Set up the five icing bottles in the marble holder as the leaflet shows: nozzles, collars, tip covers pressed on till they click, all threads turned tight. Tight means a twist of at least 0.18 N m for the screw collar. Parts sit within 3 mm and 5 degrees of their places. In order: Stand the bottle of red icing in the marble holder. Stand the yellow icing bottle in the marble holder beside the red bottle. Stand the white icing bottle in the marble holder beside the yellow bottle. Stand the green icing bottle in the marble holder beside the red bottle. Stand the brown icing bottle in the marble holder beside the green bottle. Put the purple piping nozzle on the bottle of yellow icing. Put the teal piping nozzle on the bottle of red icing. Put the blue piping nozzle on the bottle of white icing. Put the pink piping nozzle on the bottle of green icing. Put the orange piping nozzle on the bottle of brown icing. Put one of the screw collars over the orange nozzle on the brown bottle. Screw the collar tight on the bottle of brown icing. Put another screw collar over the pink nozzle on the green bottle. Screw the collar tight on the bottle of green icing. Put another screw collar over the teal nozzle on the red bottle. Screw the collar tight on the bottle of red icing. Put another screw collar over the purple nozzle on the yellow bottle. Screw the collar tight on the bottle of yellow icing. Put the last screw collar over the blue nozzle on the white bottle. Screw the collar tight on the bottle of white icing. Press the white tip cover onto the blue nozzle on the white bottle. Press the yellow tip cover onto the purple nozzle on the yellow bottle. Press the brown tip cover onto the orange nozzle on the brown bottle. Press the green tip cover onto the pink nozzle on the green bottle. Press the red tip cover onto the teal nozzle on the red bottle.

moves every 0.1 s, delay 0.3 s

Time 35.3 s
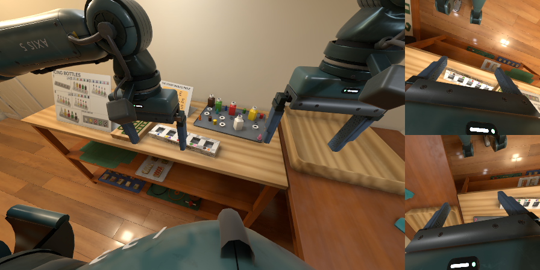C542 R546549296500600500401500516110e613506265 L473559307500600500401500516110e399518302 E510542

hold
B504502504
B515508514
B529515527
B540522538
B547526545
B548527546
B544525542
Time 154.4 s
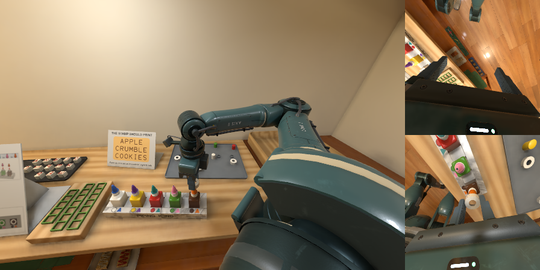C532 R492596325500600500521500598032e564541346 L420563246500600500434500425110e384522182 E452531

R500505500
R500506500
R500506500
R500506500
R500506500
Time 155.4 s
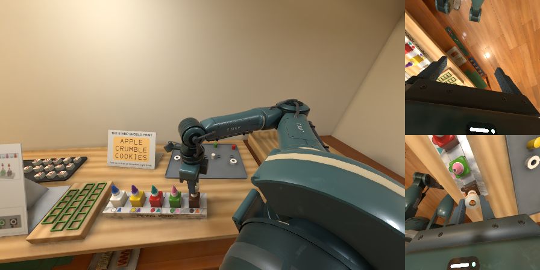C532 R492601325500600500521500598032e564543346 L420563246500600500434500425110e384522182 E452531

R500505500
R500505500
R500506500
R500506500
R500505500
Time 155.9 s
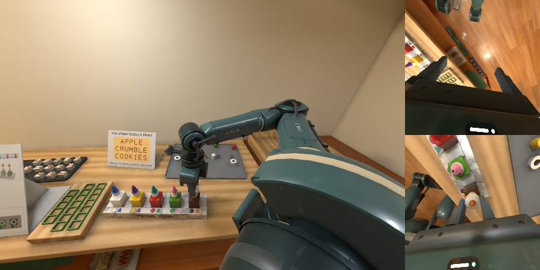C532 R492604325500600500521500598032e564543346 L420564246500600500434500425110e384522182 E452531

R500503500
R500500500
hold
hold
hold
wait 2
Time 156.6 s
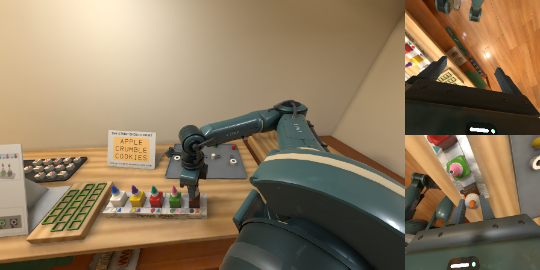C532 R492606325500600500521500598032e564544346 L420564246500600500434500425110e384522182 E452531

R500500500500521500500
R500500500499543500500
R500501500499552500500
R500501500500552500500
R500501500500552500500
R500501500499552500500e499499499
R500501500499552500500
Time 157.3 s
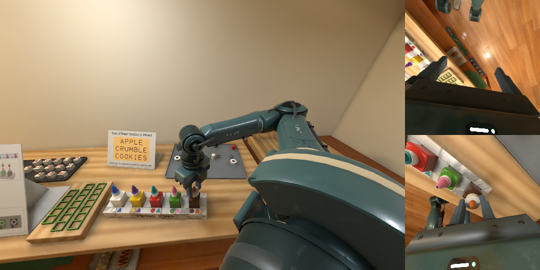C532 R492606326500600500572500569032e564544346 L420564246500600500434500425110e384522182 E452531

R499501499500552500500
R499501499500553500500
R499501500499553500500
R499501500499552500500e500498500 Le501500500
R499501500500549500500
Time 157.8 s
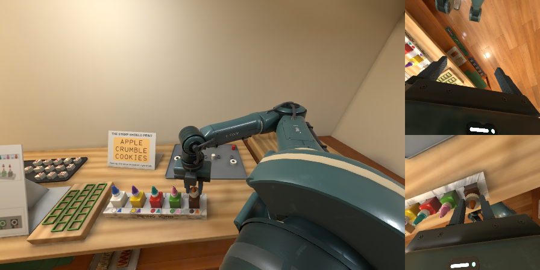C532 R492607326500600500599500490032e564545346 L420564246500600500434500425110e384522182 E452531

R499501500500531501500
R499501500500511501500
hold
hold
R499501500500500500510
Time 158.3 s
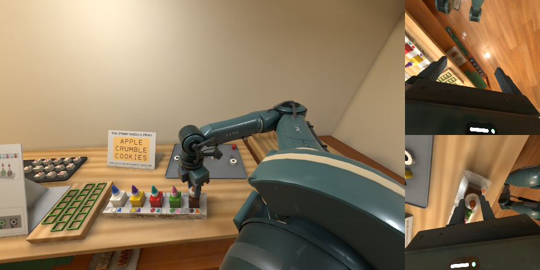C532 R492606326500600500557499418032e564544346 L420563246500600500434500425110e384522182 E452531

hold
hold
hold
R500500500500496501500
R500500500500477501500
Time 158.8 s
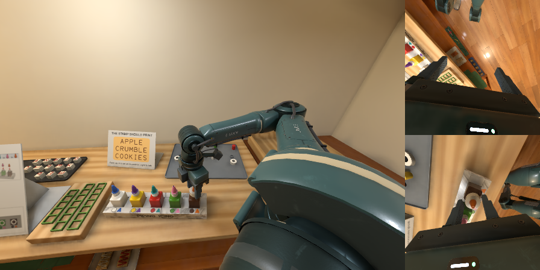C532 R492607325501600500557499418042e563544346 L420563246500600500434500425110e384522182 E452531

R500500500500456500500
R500500500500446500500
R500500500500445500500e500498499
R500500500500444500500
R500500500500443500500
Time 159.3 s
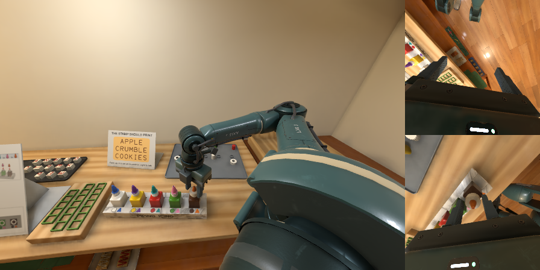C532 R492607325500600499586499449042e564545346 L420563246500600500434500425110e384522182 E452531

R500501500500444500500
R500500500500445501500e501498500 Le500501500
R500500500500444501500
R500500500500444500500
R501501500500444500500
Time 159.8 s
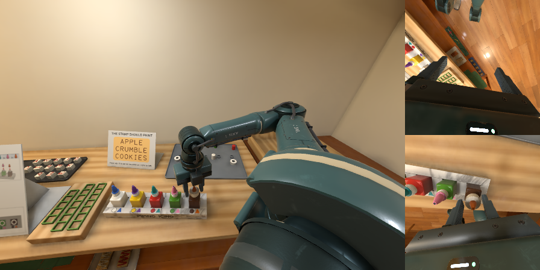C532 R492607325501600499588500548042e564545346 L420564246500600500434500425110e384522182 E452531

R500500500500444500500
R500500500500444501500e500498499
R500500500500445501500
R500501500500444500500
R500501500500444500500
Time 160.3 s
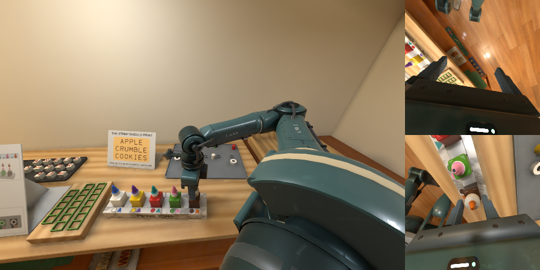C532 R492607325501600499503501600042e564545346 L420564246500600500434500425110e384522182 E452532

R500500500500445500500
R501500500500444500500e500497500 Le501500500
R500500500500444500500
R500500500500444501500
R500500499500444500500
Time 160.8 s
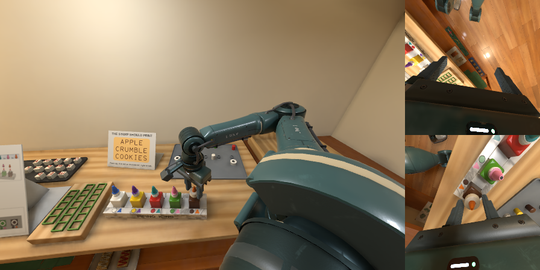C532 R492608325501600499416501555042e564545346 L420564246500600500434500425110e384522182 E452531

R500501500500444500500
R500501500500444500500
R500500500500444500500e500497499
R500500500500444500500
R500500500500444500500
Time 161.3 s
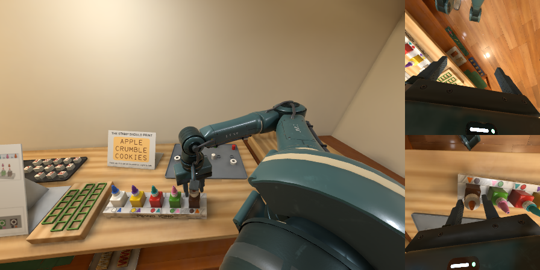C532 R492607325500600500410500456042e564544346 L420564246500600500434500425110e384521181 E452531

R500501500500444500500
R500500500500448500500
R500500500500467500500
hold
hold
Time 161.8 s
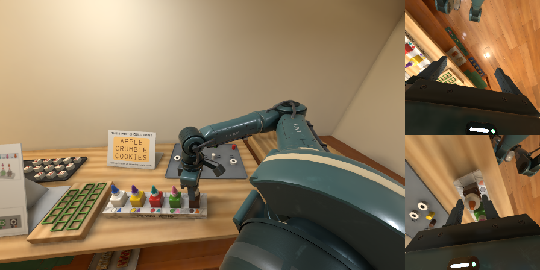C532 R492607325500600499492500400042e564544346 L420563246500600500434500425110e384521181 E452531

R500500500500500500460
R500500500500500500460
R500500500500500500462
hold
hold
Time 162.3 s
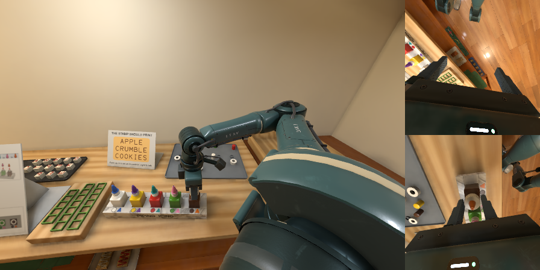C532 R492607325500600500512499401034e564544346 L420563246500600500434500425110e384521182 E452531

hold
R500500500500523500500e502498500
R500500500500546500500
R500500500500555500500
R500500500500556500500
R500500500500556500500e501498499
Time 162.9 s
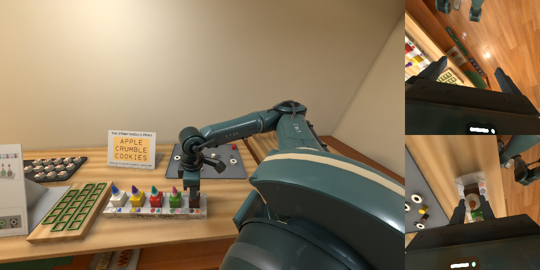C532 R492608325500600500489500401032e564544346 L420564246500600500434500425110e384521181 E452531

R500500500500557500500
R500500500500556500500
R500501500499556500500
R500501500499556500500
R500500499500556500500e500499499
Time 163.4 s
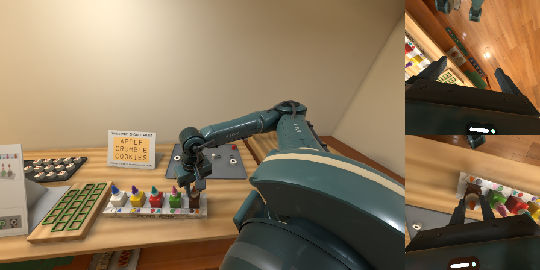C532 R492608325500600500409500459032e564544346 L420564246500600500434500425110e384521181 E452531

R500500499500555500500
R500500499499556500500
R500501500499556500500
R500501500499556500500e500498500 Le500500500
R500501500500556500500
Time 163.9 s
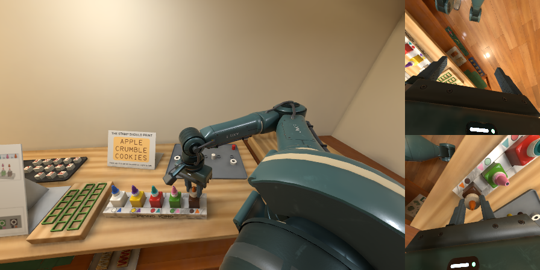C532 R493608325500600500412500548032e564544346 L420564246500600500434500425110e384521181 E452531

R500500499500556500500
R500501499500556500500
R500501500499556500500
R499500500499556500500
R499500500499556500500e500498500 Le500500500
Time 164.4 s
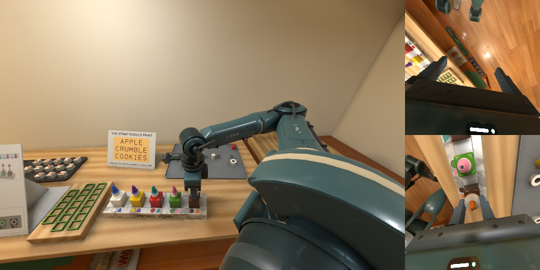C532 R493608325500600500507500600032e564544346 L420564246500600500434500425110e384521181 E452531

R500501500500556500500
R500501500500557500500
R500501500500556500500
R499501500499556500500
R500501500500556500500e500498500 Le500500500
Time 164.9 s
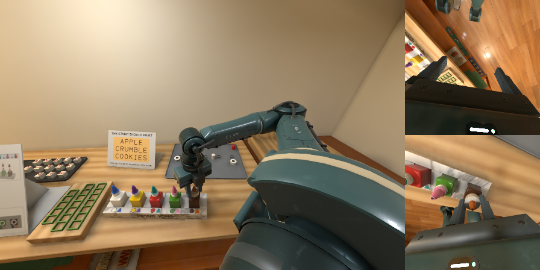C532 R493608325500600500589500545032e564545346 L420564246500600500434500425110e384521182 E452531

R500500500500556500500
R500500500500556500500
R500500500500552500500
R500500500500533500500
R500500500500512500500
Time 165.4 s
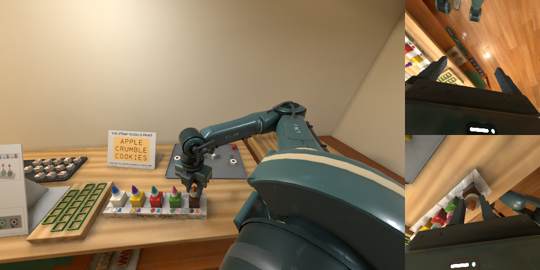C532 R493608325501600500584499446032e564545346 L420564246500600500434500425110e384521181 E452531

hold
hold
R500500500500500500510
hold
hold
hold
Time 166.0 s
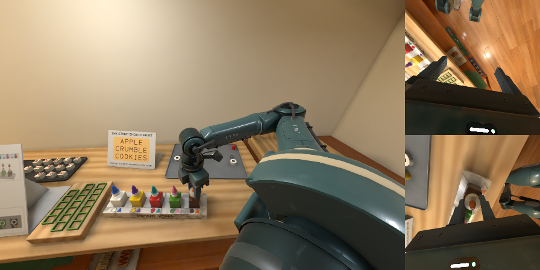C532 R493608325500600500557499418032e564545346 L420564246500600500434500425110e384521182 E452531

R500500500500496500500
R500500500500477501500
R500500500500456501500
R500500500500446500500e499497500 Le500500500
R500500500500445500500
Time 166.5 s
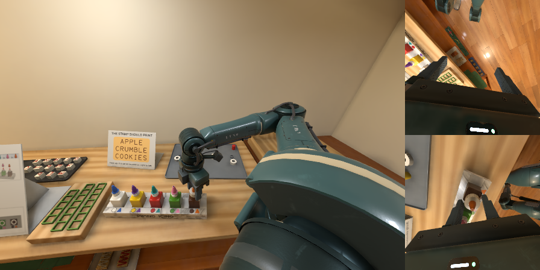C532 R493608325501600500558499419042e564545346 L420564246500600500434500425110e384521182 E452531

R500500500500445500500
R500500500501444500500
R500500500501444500500
R500500500500444500500e500497500 Le500500500
R500500500500444500500
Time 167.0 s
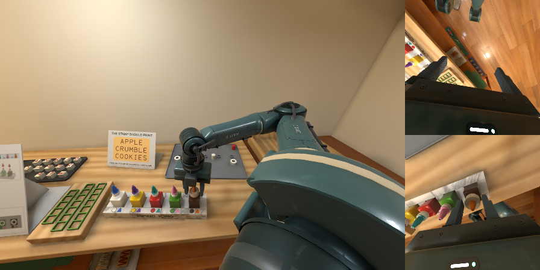C532 R493608325500600499600500498042e564545346 L420564246500600500434500425110e384521182 E452531

R500500500500444500500
R500501500500444500500
R500500500500444500500
R500500500500444500500
R500500500500444500500e501497500 Le500500500
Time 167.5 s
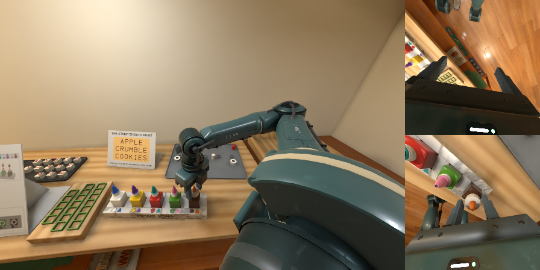C532 R492608325500600500561500579042e564545346 L420564246500600500434500425110e384521182 E452531

R500500500500444500500
R500499500500444500500
R500500500500444500500
R500500500500444500500
R500500500500444500500e501499499
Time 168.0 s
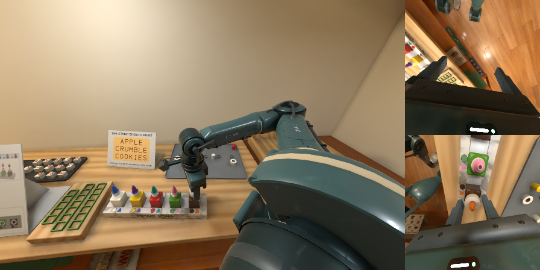C532 R492608325500600500454500589042e563544346 L420564246500600500434500425110e384521182 E452531

R500500500500444500500
R500500500500444500500
R500500500500444500500e500498499
R500500500500444500500
R500500500500445500500
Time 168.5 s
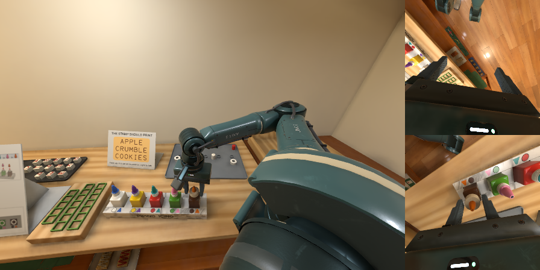C532 R492608325500600500400500505042e564544346 L420564246500600500434500425110e384521182 E452531

R500500500500444500500
R500500501500443500500
R500500500500444500500e500498500
R500500500500448500500
R500500500500467500500
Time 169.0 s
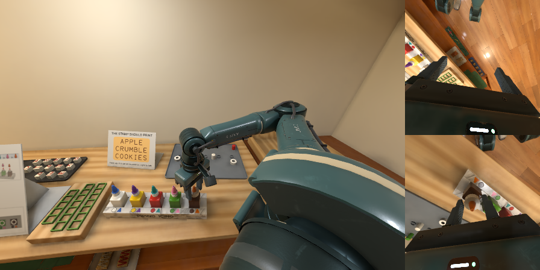C532 R492608325500600500444500417042e564544346 L420564246500600500434500425110e384521181 E452531

R500501500500488500500
R500500500
R500500500500500500460
R500500500500500500460
R500500500500500500461
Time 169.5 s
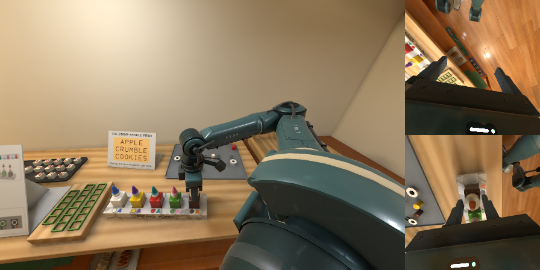C532 R492609325500600499512499401042e564545346 L420564246500600500434500425110e384522181 E452531

hold
hold
hold
R500500500500523500500
R500500500500546500500
R500500500500555500500e500498500 Le501500500
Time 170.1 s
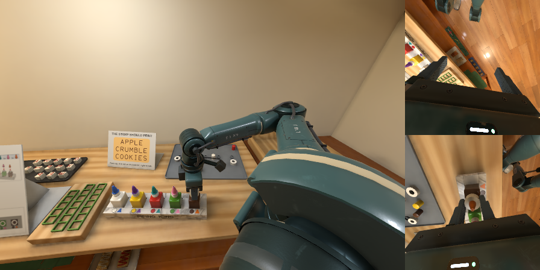C532 R492609325500600499512499401032e564545346 L420564246500600500434500425110e384522181 E452531

R500500500500556500500 Le500503501
R500500500500556500500
R500500500500556500500
R500500500499557500500
R500500500499556500500
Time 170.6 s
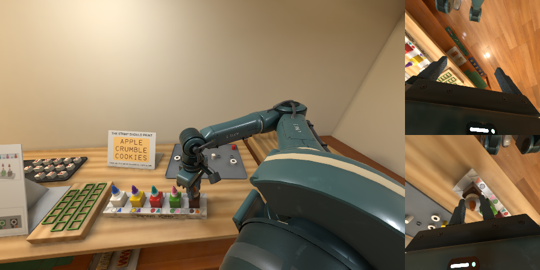C532 R492608325500600500442500419032e564544346 L420564246500600500434500425110e384521182 E452531

R500500499500556500500e499498499
R500500499500556500500
R500500499499557500500
R500500500499556500500
R500500500499556500500
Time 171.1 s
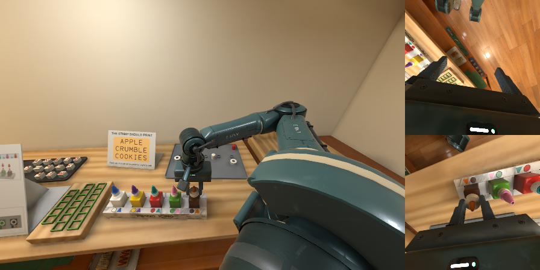C532 R493608325500600500400500508032e564544346 L420564246500600500434500425110e384522182 E452531

R500500500500557500500
R500500499500557500500e499498500
R500500499500556500500
R500500500499556500500
R500500500499555500500
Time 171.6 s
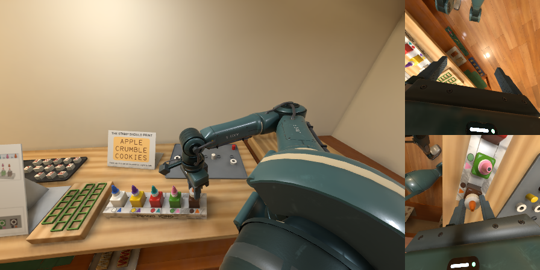C532 R493608325500600500457500590032e564545346 L420564246500600500434500425110e384522182 E452531

R500500500499556500500
R500500499500556500500e499498500 Le501500500
R500500499500557500500
R500500500500556500500
R500500500499556500500
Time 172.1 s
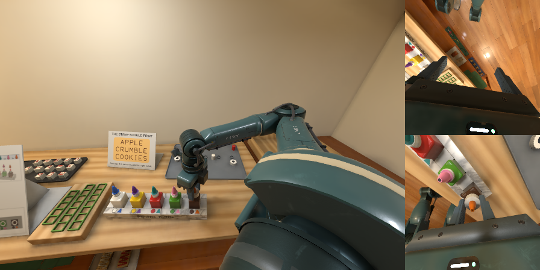C532 R493609325500600500555500584032e564546346 L420565246500600500434500425110e384522182 E452531

R500500500499557500500
R500500500500556500500
R500500500500555500500e499498501
R500500500500556500500
R499500500500553500500
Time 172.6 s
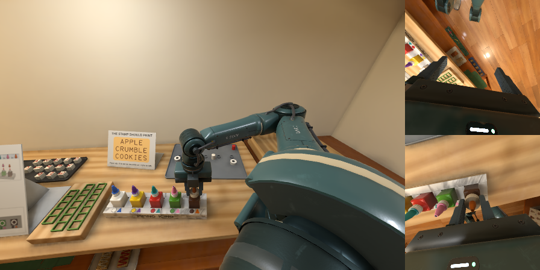C532 R493609325500600500600500494032e564546346 L420564246500600500434500425110e384522181 E452531

R500500500500533500500
R500500500
hold
R500500500500500500500
R500500500500500500510
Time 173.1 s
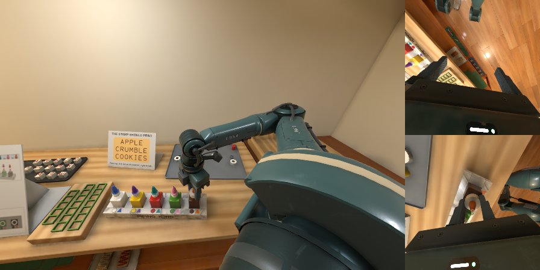C532 R493609325500600500558500418032e564546346 L420564246500600500434500425110e384522181 E452531

hold
hold
hold
R500500500500496500500
R500500500500477500500
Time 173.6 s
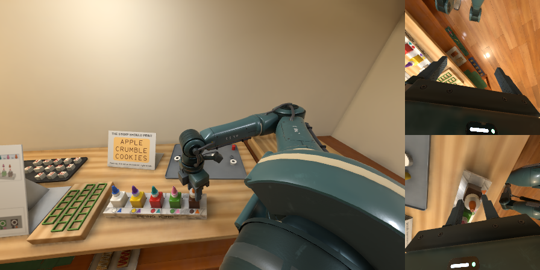C532 R493609325500600500557500418042e564546346 L420564246500600500434500425110e384522181 E452531

R500500500500457500500
R500500500500446500500e499498501
R500500500500444500500
R500500500500444500500
R500500500500444500500
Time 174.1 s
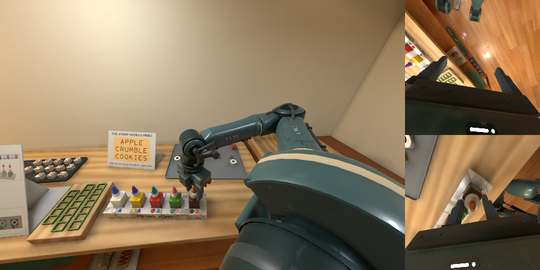C532 R493609325500600500580500440042e564546346 L420564246500600500434500425110e384522181 E452531

R500500500500445501500
R500500500500444501500e500497500 Le501500500
R500500500500443500500
R499499500500444500500
R500500500500445500500
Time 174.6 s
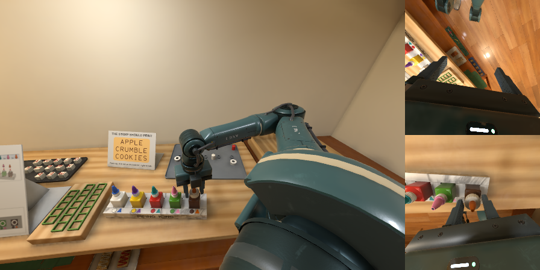C532 R493609325500600500593500538042e564546346 L420564246500600500434500425110e384522181 E452531

R500500500500444500500
R500500500500444500500
R500500500500444500500e500497500 Le500500500
R500500500500444500500 Le499503501
R500500500500444501500
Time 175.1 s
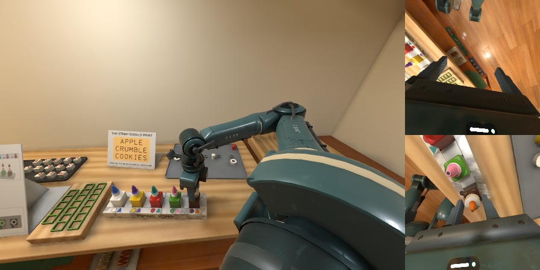C532 R492609325500600500514500599042e564545346 L420564246500600500434500425110e384521181 E452531

R500500500500444501500
R500500500500444500500
R500500500500444500500
R500500500500444500500e499497500 Le500500500
R500500500500444500500
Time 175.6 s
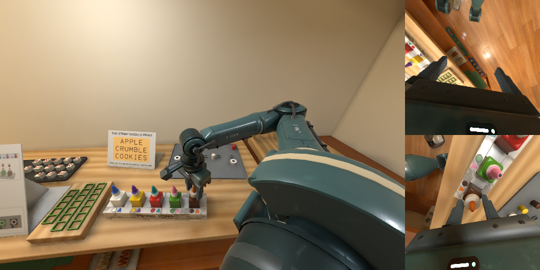C532 R492609325500600500422500563042e564545346 L420564246500600500434500425110e384522182 E452531

R500500500500444500500
R500500500500445500500
R500500500501444500500
R500500500501444500500e501498500
R500500500500444500500
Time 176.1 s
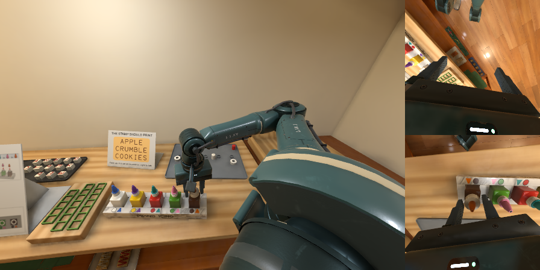C532 R492609325500600499403500475042e564544346 L420564246500600500434500425110e384522182 E452531

R500500500500444500500
R500500500500447500500
R500500500500467500500
R500500500500488500500
hold
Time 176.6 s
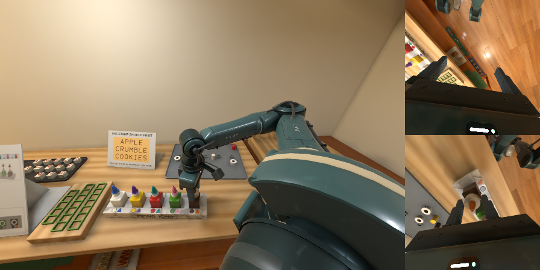C532 R492609325500600500482500402042e564544346 L420564246500600500434500425110e384522182 E452531

R500500500500500500460
R500500500500501500460
R500500500500501500462
hold
hold
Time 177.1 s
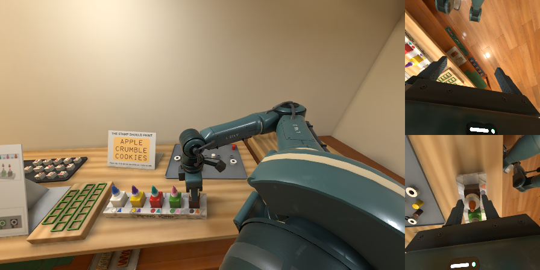C532 R492609325500600500512500401038e564545346 L420564246500600500434500425110e384522182 E452531

hold
R500500500500522500500e499497500 Le500501500
R500500500500544500500
R500501500499553500500
R500501500499553500500
R500501499500554500500
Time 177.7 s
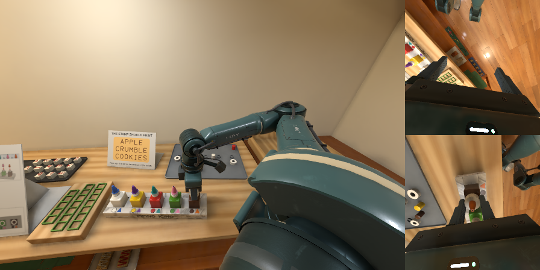C532 R492609325500600500500500400032e564544346 L420564246500600500434500425110e384522182 E452531

R500501499500554500500
R500501499499554500500e500498500
R500501499499554500500
R500501499499554500500
R500501500499554500500
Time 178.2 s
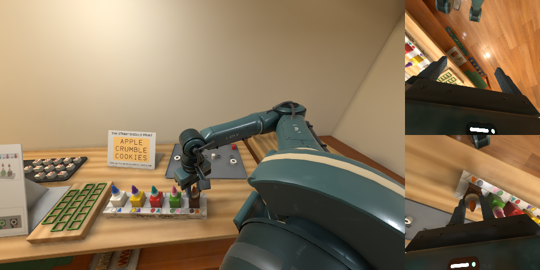C532 R492609325500600501416500445032e564545346 L420564246500600500434500425110e384522182 E452531

R500501500499554500500
R500501499500554500500
R500501499500554500500e500498500 Le501500500
R500501499499554500500
R500501500499553500500
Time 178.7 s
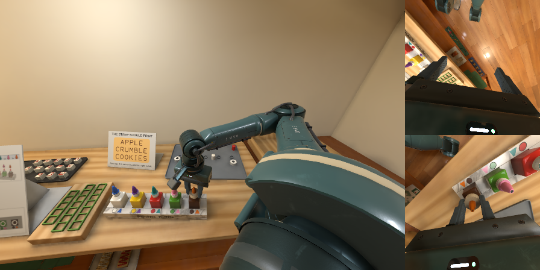C532 R492610325500600500409500541032e564546346 L420565246500600500434500425110e384522182 E452531

R500501499499554500500
R500501499499554500500
R500501499499554500500e500499501
R499501499499554500500
R499501499499554500500
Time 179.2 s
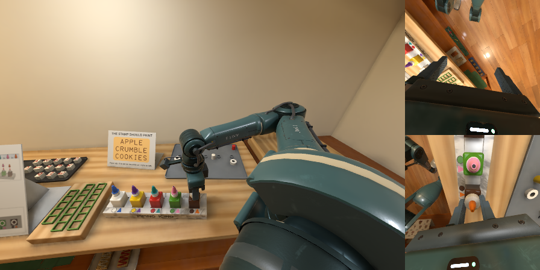C532 R493609325500600500474500597032e564545346 L420564246500600500434500425110e384522182 E452531

R499501500499554500500
R500501500499554500500
R500501500500554500500e500498500 Le501500500
R500501500500551500500
R499501500500537500500
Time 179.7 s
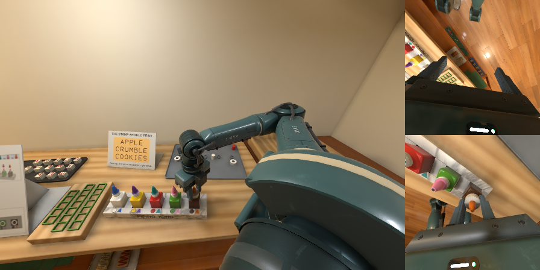C532 R493610325500600500574500567032e563546346 L420564246500600500434500425110e384522182 E452531

R500500500500521500500
R500500500500513500500
R500501500500512501500
R500501500500512500500
R500501500500512500500
